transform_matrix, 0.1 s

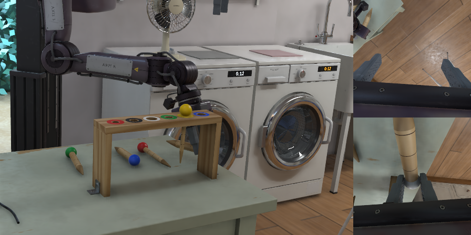R 540 -301 821, 38 -21 -90, 48 88 0, 27. L 512 -37 1169, 0 0 -100, 0 100 0, 110. Camera 793 -1623 1267, -23 94 -26, 96 26 6
right matrix: -0.789 0.483 0.378 0.540 0.436 0.875 -0.208 -0.301 -0.432 0.001 -0.902 0.821; gripper: 0.027
left matrix: -1.000 0.000 -0.002 0.512 0.000 1.000 0.002 -0.037 0.002 0.002 -1.000 1.169; gripper: 0.110

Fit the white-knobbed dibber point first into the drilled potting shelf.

right matrix: -0.733 0.484 0.479 0.530 0.402 0.875 -0.269 -0.295 -0.549 -0.004 -0.836 0.859; gripper: 0.000
left matrix: -1.000 0.000 0.000 0.511 0.000 1.000 0.001 -0.037 0.000 0.001 -1.000 1.170
